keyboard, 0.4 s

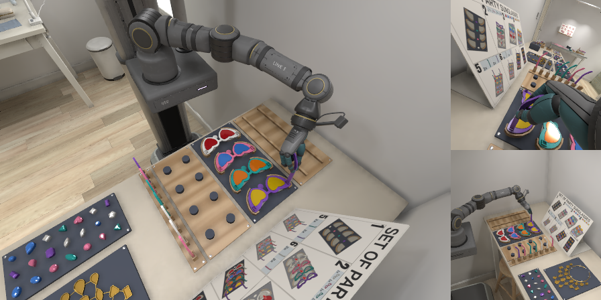R 184 506 290, 22 91 -36, -86 1 -51, 0, tips 13 32 105, 14 45 105, 5 37 56. Base. Camera 1434, -1 82 57, 100 2 0

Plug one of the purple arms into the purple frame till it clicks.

> f12 w1 q2 thumb 2 14 -8 index 3 -14 -8 middle 0 1 -3
